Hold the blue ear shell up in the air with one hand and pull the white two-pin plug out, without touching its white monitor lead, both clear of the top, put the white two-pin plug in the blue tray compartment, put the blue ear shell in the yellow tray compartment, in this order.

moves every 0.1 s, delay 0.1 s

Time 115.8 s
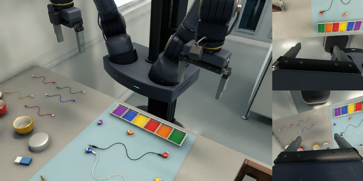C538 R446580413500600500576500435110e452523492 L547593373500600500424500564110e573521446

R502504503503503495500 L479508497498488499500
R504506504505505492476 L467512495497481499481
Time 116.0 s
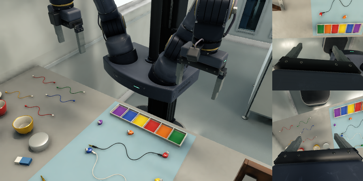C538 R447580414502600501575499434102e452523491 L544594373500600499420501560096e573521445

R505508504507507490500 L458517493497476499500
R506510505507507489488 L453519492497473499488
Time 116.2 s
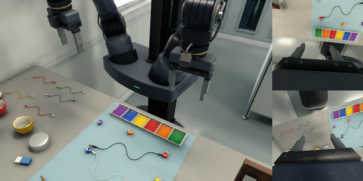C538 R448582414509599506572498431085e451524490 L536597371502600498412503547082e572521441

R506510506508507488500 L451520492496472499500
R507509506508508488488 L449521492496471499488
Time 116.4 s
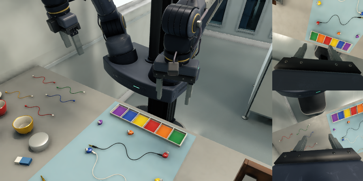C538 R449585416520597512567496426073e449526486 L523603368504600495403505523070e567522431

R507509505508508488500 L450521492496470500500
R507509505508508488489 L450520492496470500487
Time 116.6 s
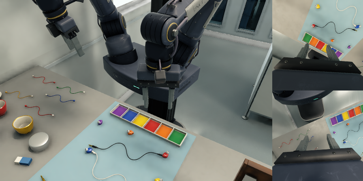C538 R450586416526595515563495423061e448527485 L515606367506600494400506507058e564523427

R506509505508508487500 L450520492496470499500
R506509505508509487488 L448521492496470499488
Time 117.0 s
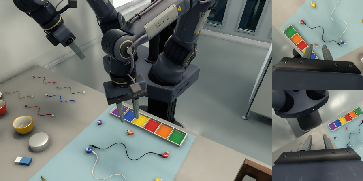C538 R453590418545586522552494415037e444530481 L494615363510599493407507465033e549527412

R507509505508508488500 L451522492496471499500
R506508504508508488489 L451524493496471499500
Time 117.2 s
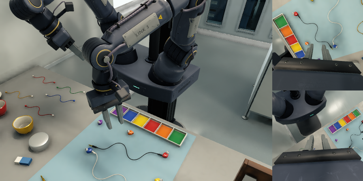C538 R454592418554581524547495412025e442532480 L483620361513599493417507445028e539531407

R506507504508508488500 L455523494496473500500
R506507503507507489500 L460522494496476500500
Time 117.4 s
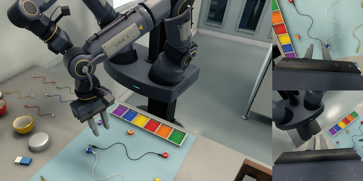C538 R455594419562574525541497409014e440533479 L473625359516598493430506429028e527536403

R505505503505505491500 L469518495497481500500
R503503502504504494500 L478513497498487500500
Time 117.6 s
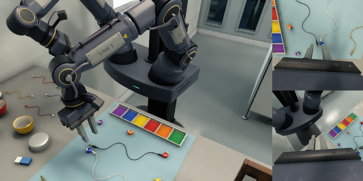C538 R457596419569568526536499407014e438535477 L465630358518598494443505418028e518542401

R502501502 L489506498499493500500
L496502500499497500500
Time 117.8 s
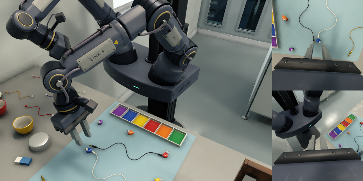C538 R457596420572565526534500406014e437536477 L461632357518598494450504414028e512546401

R501500501500500500500
hold
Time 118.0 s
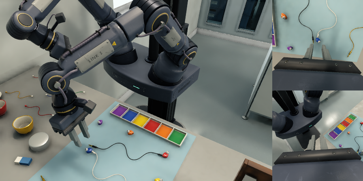C538 R457596420572565526534500406014e437536477 L460633357519598494451504413028e511547400

hold
hold
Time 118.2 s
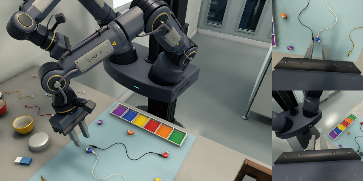C538 R457596420572564526534500406014e437536477 L460633357519598494451504413028e511546401

L501498501
R501498502 L502498501
hold
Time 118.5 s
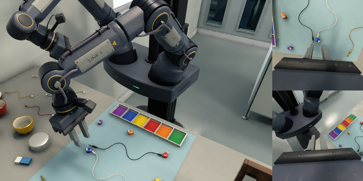C538 R457596420572564526534500406014e437536477 L460633357518598494451504413028e511546401

L501499501
hold
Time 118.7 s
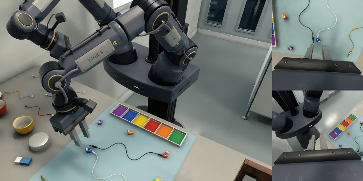C538 R457596420572564526534500406014e437536477 L461632357518598494451504413028e511546401

hold
L503504500501500503500
L505510499503500505496
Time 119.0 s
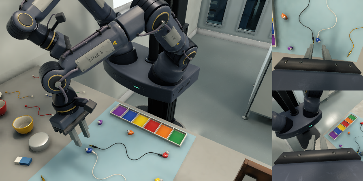C538 R457596420572564526534500406014e437536477 L461633357518598494451503413028e511546401

L506514497504500506500
L506516497503500506500
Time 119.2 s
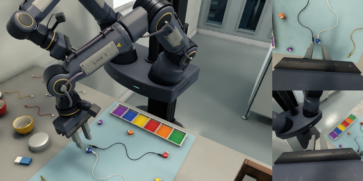C538 R457596420572564526534500406014e437536477 L462635356514599496451504413027e513546400

L504515499502500504500
L502511500
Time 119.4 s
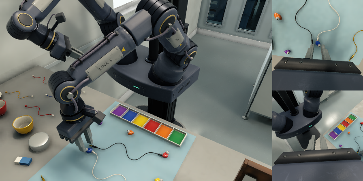C538 R457596420572564526534500406014e437536477 L463639355510599498451503413024e515547398

L499507500
L499503498
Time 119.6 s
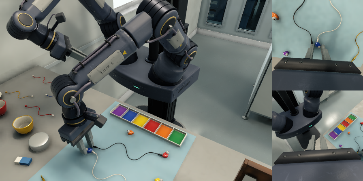C538 R457596420572564526534500406014e437536477 L463641355509600499450504413024e516548397

L498500496
L498499496
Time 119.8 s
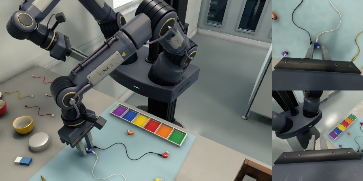C538 R457596420572564526534500406014e437536477 L463642355509600499450504413024e515548396

L497499496
L498499497
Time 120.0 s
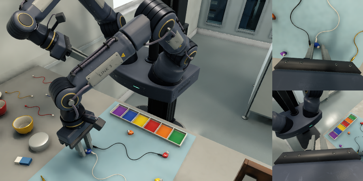C538 R457596420572564526534500406014e437536477 L462642354509600499450504413024e514549396

hold
hold
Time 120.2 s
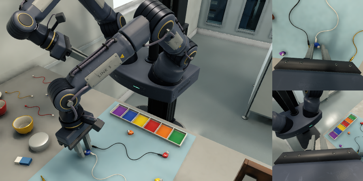C538 R457596420572564526534500406014e437536477 L462642353510600499450504413024e514550396

hold
L500500501499496498500
L499501502497491495500
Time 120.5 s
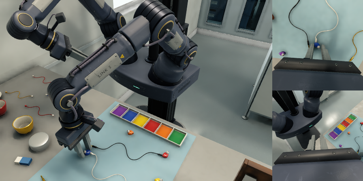C538 R457596420572564526534500406014e437536477 L462642353509600499450504413024e514550396

L499501503497489493500
L500501502497489494500
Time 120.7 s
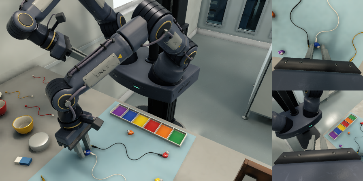C538 R457596420572564526534500406014e437536477 L461642353513599498456504410024e512551396

L500500501498493496500
hold
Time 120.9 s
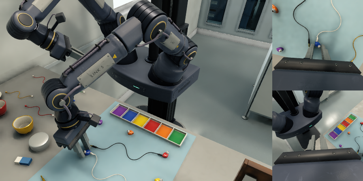C538 R457596420572564526534500406014e437536477 L461642353518598497464504407024e509552397

hold
L501499501500500500476
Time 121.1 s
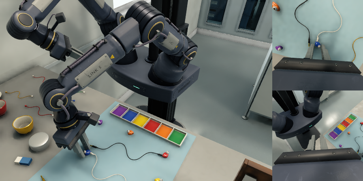C538 R457596420572564526534500406014e437536477 L461642353519598497466504406024e508552398

hold
hold
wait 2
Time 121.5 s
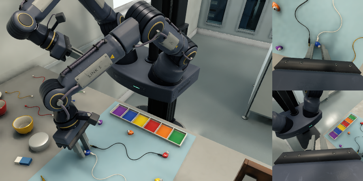C538 R457596420572564526534500406014e437536477 L461642353519598497466504406024e508552398

hold
hold
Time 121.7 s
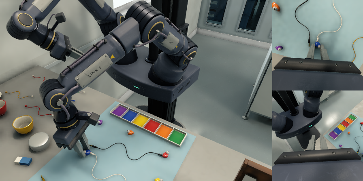C538 R457596420572564526534500406014e437536477 L461642353519598497466504406017e508552398

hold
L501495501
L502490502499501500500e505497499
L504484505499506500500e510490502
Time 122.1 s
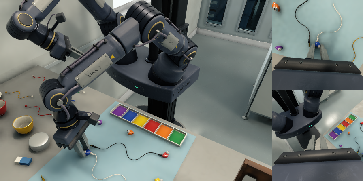C538 R457596420572564526534500406014e437536477 L461642353519598497466504406017e508552398

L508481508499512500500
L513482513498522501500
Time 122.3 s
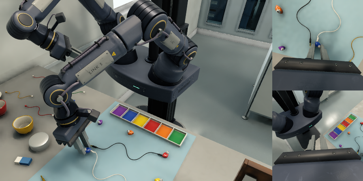C538 R457596420572564526534500406014e437536477 L462639354519598496463503407018e510550398

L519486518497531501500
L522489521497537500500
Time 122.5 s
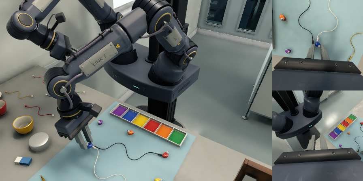C538 R457596420572564526534500406014e437536477 L464635356518598492449502414018e514545400

L523490523496540500500
L522491523496541500500
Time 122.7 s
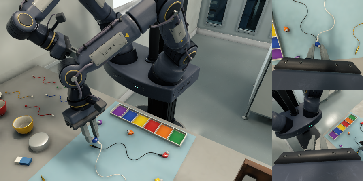C538 R457596420572564526534500406014e437536477 L469633361514598485428500430018e521538404

L522491523496540500500
L522491524497541500500
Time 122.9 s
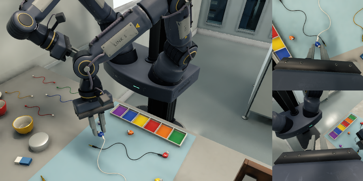C538 R457596420572564526534500406014e437536477 L473631365509597478411497454017e529533407

R501500500 L522491525497542500500
R505502496 L521491525496541500500
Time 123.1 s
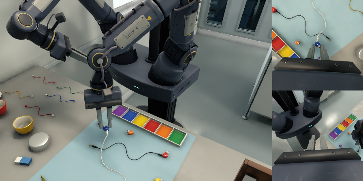C538 R457596420572564526534500406014e437536477 L478630370501597474401497483017e537529411

R510504491 L522491526496542501500
R519507482 L522491526497541500500
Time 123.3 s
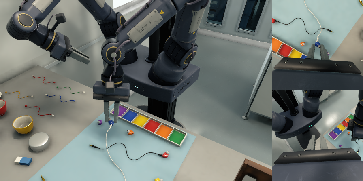C538 R458597419572564526534500406014e437536476 L482628376493596472401496514017e546526415

R526510474 L522491526497541500500
R531512469 L521491525496540500500
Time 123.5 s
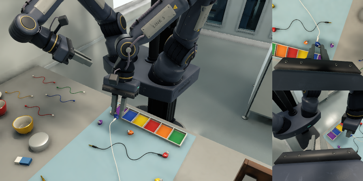C538 R461598416572564526534500406014e438538473 L487626381484595473409497542017e555524420

R532513467 L520492524496537500500
R534514465 L515494519497528500500
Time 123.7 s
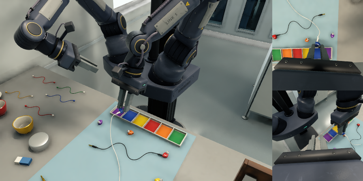C538 R468600409572564526534500406014e440541468 L491624386476594476425498566017e562522426

R534515465 L509496513499519500500
R533515467 L504498507500510500500
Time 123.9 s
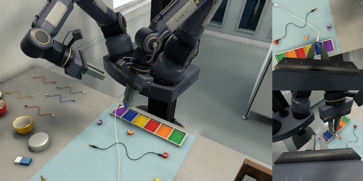C538 R475603402572564526534500406014e443545461 L495623390471594479441500581017e567521432

R531515471
R525515479 L500499501
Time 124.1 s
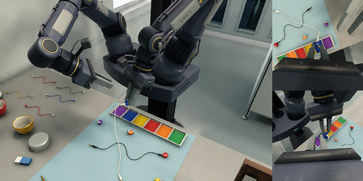C538 R482607395572564526534501406014e447551455 L496623392470593482448500586017e568521434

R519514487
R511511495
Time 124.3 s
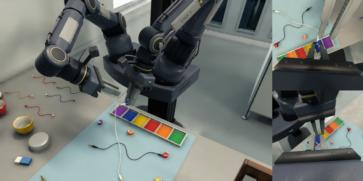C538 R488610390572564527534501406014e450556451 L496623392469594482449500586017e568521434

R506508500
R502504502
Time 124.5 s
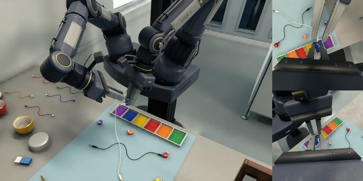C538 R491613388572564526534500406014e452557449 L496623392470594482448500586017e568521434

hold
hold
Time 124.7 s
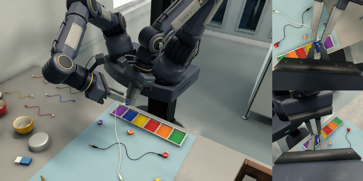C538 R491614388572564526534500406014e452558449 L496623392470594482448500586017e568521434

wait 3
R499499502
L500499502
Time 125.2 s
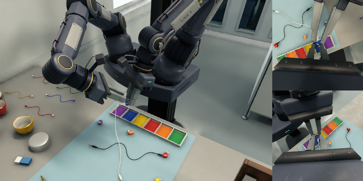C538 R491614388572564526534500406014e452557449 L496623392470594482448500586017e568521434

hold
R500499501
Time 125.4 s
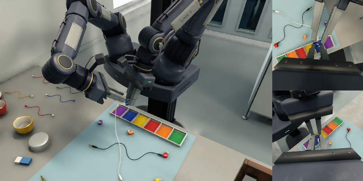C538 R491614388572564526534500406014e452557449 L496623392470594482448500586017e568521434

hold
hold
R501502502500500499500
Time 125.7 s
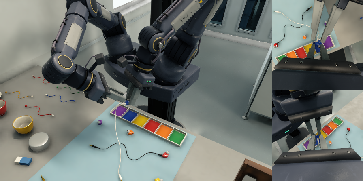C538 R491614388572564526534500406014e452557449 L496623392470594482448500586017e568521434

R502505502
R503508502500500498500
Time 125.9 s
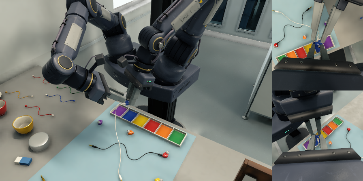C538 R491615388572564526534500406014e452557449 L496622392470594482448500586017e568521434

R503510503500500497500
R503511503
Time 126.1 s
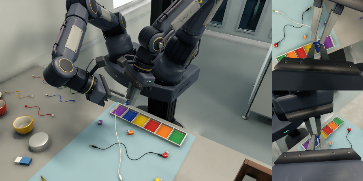C538 R492617388573563526534500406014e451558449 L496623392470594482448500586017e568521434

R502508502500501498500
R502504502
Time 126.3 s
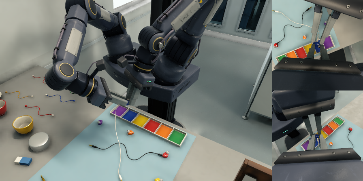C538 R492619389574562526534499406014e451559448 L496623392470594482448500586017e568521434

R501502502
hold
